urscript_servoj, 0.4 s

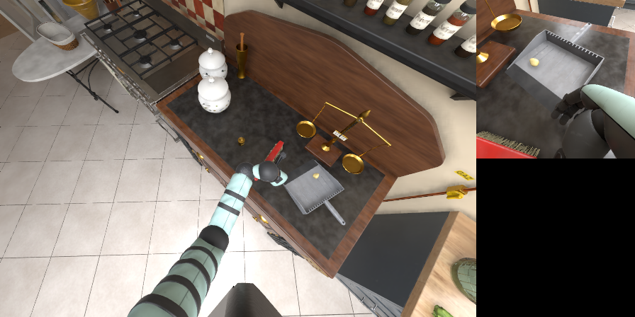R joints -20 17 83 63 -71 53, 541 76 110, 41 46 -78, 11 -88 -46, 62, tips 15 8 124, 24 85 125, 5 86 125, -14 86 121, -36 85 110. Torso joints 516. Base. Camera 239 40 866, 26 26 -93, 71 -70 0
servoj([-0.3474, 0.3040, 1.4528, 1.1020, -1.2442, 0.9301])
rq_move(89)
set_thumb([0.015, 0.008, 0.124])
set_index([0.024, 0.085, 0.125])
set_middle([0.005, 0.086, 0.125])
set_ring([-0.014, 0.086, 0.121])
set_little([-0.036, 0.085, 0.110])
set_torso([0.516])
set_base([0.000, 0.000, 0.0000])

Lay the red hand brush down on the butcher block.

servoj([-0.2207, 0.3216, 1.5441, 1.1626, -1.3164, 0.7144])
